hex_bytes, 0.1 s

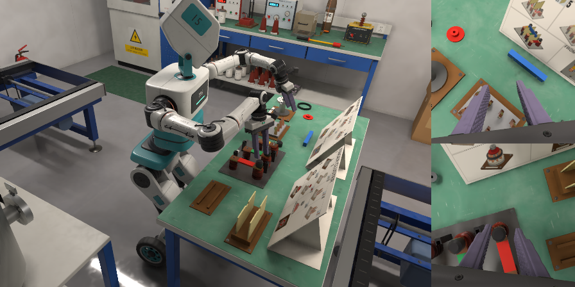R 248 805 1138, 18 97 -15, -79 5 -61, 43. L 463 787 1568, 45 89 5, 32 -11 -94, 51. Base. Camera 938, 3 56 83, 100 -6 0

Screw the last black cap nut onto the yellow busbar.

8498587D28458DF74DAA375187D80385878B72C9AF800800800
